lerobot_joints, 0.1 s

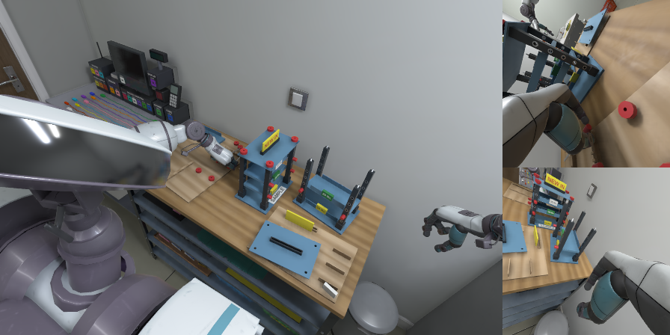R joints 123 75 -115 83 122 -51 -47, 710 -553 206, 1 1 -100, 74 67 1, 16, tips 22 32 153, 23 84 155, 9 54 92. L joints 67 50 -56 86 93 -51 -83, 795 263 40, 48 -1 -88, 2 100 0, 10, tips 21 -37 153, 24 -79 155, 9 -54 93. Torso joints 513. Base. Camera 16 -265 890, 66 34 -67, 50 -86 5
{"right_j1.pos": 123.2, "right_j2.pos": 74.8, "right_j3.pos": -115.0, "right_j4.pos": 82.9, "right_j5.pos": 122.4, "right_j6.pos": -51.2, "right_j7.pos": -46.8, "right_grip.pos": 14, "right_thumb_x.pos": 21.8, "right_thumb_y.pos": 32.4, "right_thumb_z.pos": 153.4, "right_index_x.pos": 22.6, "right_index_y.pos": 84.1, "right_index_z.pos": 154.7, "right_middle_x.pos": 8.8, "right_middle_y.pos": 54.3, "right_middle_z.pos": 92.5, "left_j1.pos": 67.3, "left_j2.pos": 50.3, "left_j3.pos": -56.3, "left_j4.pos": 85.8, "left_j5.pos": 93.4, "left_j6.pos": -50.5, "left_j7.pos": -83.4, "left_grip.pos": 8, "left_thumb_x.pos": 21.0, "left_thumb_y.pos": -36.9, "left_thumb_z.pos": 153.2, "left_index_x.pos": 23.5, "left_index_y.pos": -79.4, "left_index_z.pos": 154.6, "left_middle_x.pos": 8.7, "left_middle_y.pos": -54.2, "left_middle_z.pos": 93.0, "t1.pos": 513.4, "forward.pos": 0.0, "left.pos": 0.0, "turn_left.pos": 0.0}

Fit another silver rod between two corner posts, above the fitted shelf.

{"right_j1.pos": 123.1, "right_j2.pos": 74.8, "right_j3.pos": -115.0, "right_j4.pos": 82.9, "right_j5.pos": 122.4, "right_j6.pos": -51.2, "right_j7.pos": -46.8, "right_grip.pos": 14, "right_thumb_x.pos": 21.6, "right_thumb_y.pos": 32.1, "right_thumb_z.pos": 153.2, "right_index_x.pos": 22.5, "right_index_y.pos": 84.7, "right_index_z.pos": 154.7, "right_middle_x.pos": 8.8, "right_middle_y.pos": 54.3, "right_middle_z.pos": 92.6, "left_j1.pos": 67.4, "left_j2.pos": 50.3, "left_j3.pos": -56.3, "left_j4.pos": 85.7, "left_j5.pos": 93.4, "left_j6.pos": -50.6, "left_j7.pos": -83.5, "left_grip.pos": 4, "left_thumb_x.pos": 21.0, "left_thumb_y.pos": -41.4, "left_thumb_z.pos": 153.2, "left_index_x.pos": 23.5, "left_index_y.pos": -76.4, "left_index_z.pos": 154.6, "left_middle_x.pos": 8.7, "left_middle_y.pos": -54.2, "left_middle_z.pos": 93.1, "t1.pos": 513.4, "forward.pos": 0.0, "left.pos": -0.1, "turn_left.pos": 0.0}
